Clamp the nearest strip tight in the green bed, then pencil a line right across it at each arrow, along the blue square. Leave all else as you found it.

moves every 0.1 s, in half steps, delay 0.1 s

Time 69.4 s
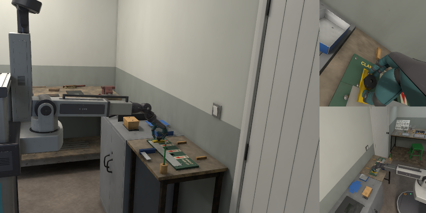C514 R515671724499600498596501527042t515519622i524576623m506576623r491531576l482531569e467619704

R504500498504392500500
R502500498504392502500l500501501
R502500500502392502500
R504500500502390502500
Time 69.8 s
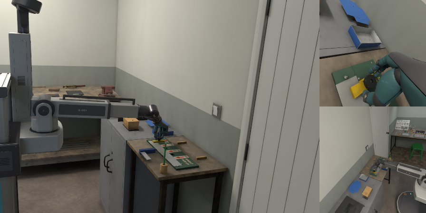C514 R515671724500600499550501587042t515519622i524576623m506576623r492532578l482532570e481620692

R504500500502390504500
R502498500502392504500
R502498500500394504500
R502500500500400502500
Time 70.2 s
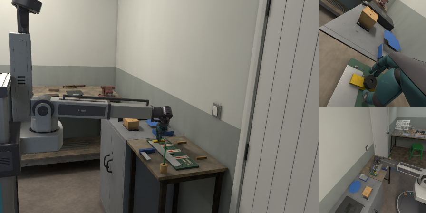C514 R516671724501600500474501596042t515519622i524576623m506576623r492532578l482532570e502620692

R502500500500412502500
R502498498500430504500
R502498500500450504500t500501500i500496500m500499500
R502498500500466502500t500505500i500492500m500495500
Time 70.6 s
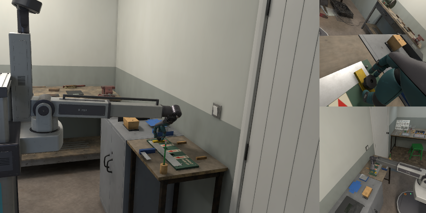C514 R516671724501600500422500562042t515519622i524576623m506576623r492532578l482532570e516620702

R500500500498478500500t500508500i500492500m500492500
R500500498498494500500t500510500i500493499m500495500
R502500500500506500500t500503500m500495500
R502500498500518500500i499496500m500499500
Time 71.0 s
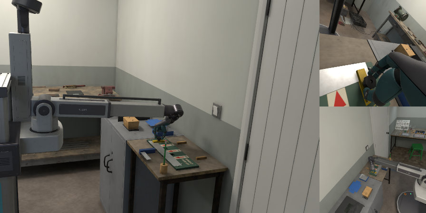C514 R516671724500600500412500548029t515525622i524568623m506569623r492532578l482532570e518620707

R502500498500532500500t501509497i498492499m500495498r500499497l501499498
R502500498500554500500t502517495i498488498m500492497r500499496l502499496
R502500500500574500500t503520493i498487497m500490496r500499496
R500500500500592500500t503520494i498485497m500489497r500499496l502499496
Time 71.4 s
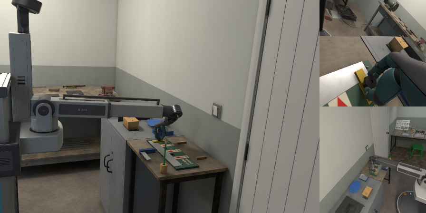C514 R516671724500600500426500567026t514526621i524568623m506568622r492531576l482532568e515620701

R500500500500606500500r500499496l501499496
R502500498500610498500t503520493r500499496
R502500498502610498500t503521493r500499496l501500496
R500500498500612498500r500499496l501500496
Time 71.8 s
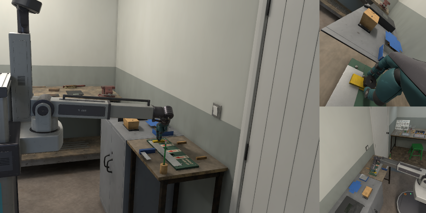C514 R516671724499600499489501599025t515526622i525566623m507567623r492530572l483530563e499620691

R500500498500610498500
R500500498500612498500t503520493r500499496l500500497
R500500498498612498500
R500500498498612498500i498487497r500500496
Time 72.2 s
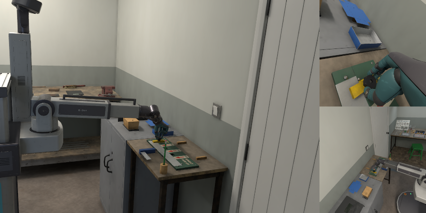C514 R516671724499600500565501576025t515526622i525567623m507567623r492529568l483530559e478620693

R500500500498610498500
R500500500498612498500t502519494m499491497r500500497l501501499
R500500500498610498500
R502500500496612498500t503520493i497486497m499490496
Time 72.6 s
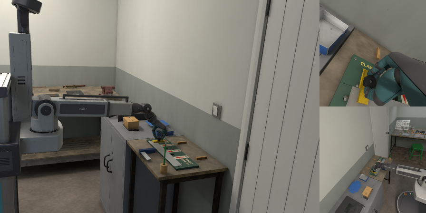C514 R516671724499600501600501506025t515527622i525566623m507567623r492528565l483531557e466620707

R502500498496612500500
R502500498496612500500
R502498498496612500500
R500498500496612502500
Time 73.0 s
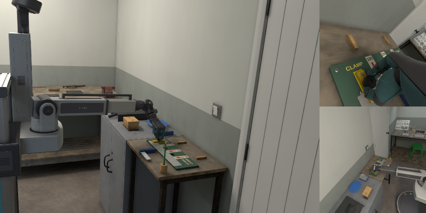C514 R516671724500600501573501432025t515526622i525566623m506566622r492528564l483531556e472620726

R502498500498612502500
R502498500498598502500
R500498500498582502500
R500498500498560502500
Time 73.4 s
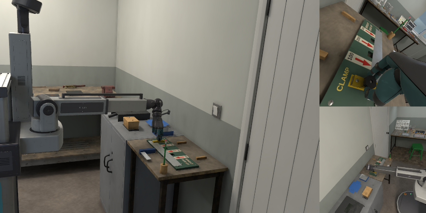C514 R516671724501600501505501400025t514526622i525566623m506567623r492528564l483531556e489620738

R502498500498540504500
R502498500498520502500
R500498500500508502500
hold
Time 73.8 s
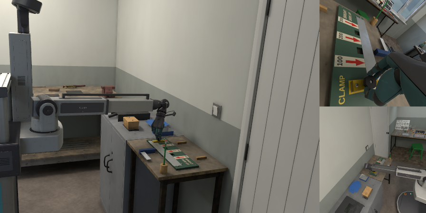C514 R516671724500600500473500404025t514526622i525566623m506567623r492528564l483531556e498620739

hold
R502498500500496500500t503516495i498490498m500493498
R502498500500490500500t501505499i499497500m500498500
R500498500500480500500t500499500i500501500m500501500r500500499
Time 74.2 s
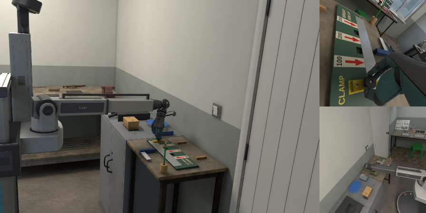C514 R516671724500600500473500404025t515526622i525566623m506567623r492528564l483531556e498620739

R500498500500470500500r500500499
R502500500500450500500t499499500r499500500
R502500500500428500500t499499500i500501500m500501500r499500500
R500500500502408500500t499497500i500503500m500503500r500500499
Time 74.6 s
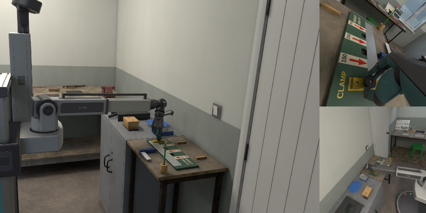C514 R516671724500600500496500400029t515525622i525568624m505569623r492528564l483531556e492620739

R500500500502398500500t500494500i500508499m500507500r500500503l500499504
R500500498502392498500t500494500i499510499m501508500r500501506l500500505
R500500498502392498500t500497500i499506499m501504500l499501509
R498500498502394498500i499501500r499503506l499500506
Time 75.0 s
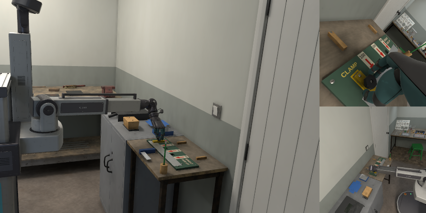C514 R516671724499600500563501422040t515520622i525575623m506575623r492528568l483531559e475620730

R500500498502392498500r499502505l500499506
R500500498502392500500r499502504l500500505
R500500496502392500500r500501503
R502500496504392500500r500500502
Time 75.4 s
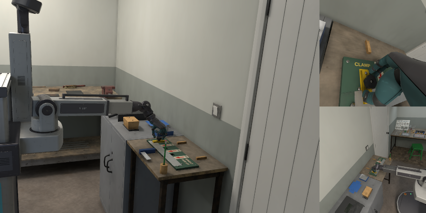C514 R515671724499600500599501489042t515519622i524576623m506576623r491531575l482530567e466620713

R502500496504392500500l500501502
R504500498504394500500r500500501
R502502498504392500500l500501502
R502500498504392502500
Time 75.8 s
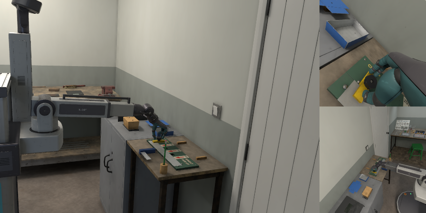C514 R515671724500600499578501562042t515519622i524576623m506576623r491531577l482531569e472620696

R502500498502390502500
R504500500502392502500
R504500500502394504500
R502500500502400504500
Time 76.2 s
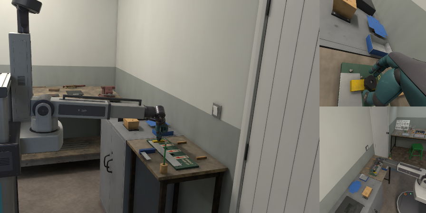C514 R515671724501600499512500599042t515519622i524576623m506576623r491532578l482532570e491620690

R502498500500410504500
R502498500500430504500
R502500498500450504500t500501500i500496500m500498500
R500500498500468502500t500505500i500492500m500494500
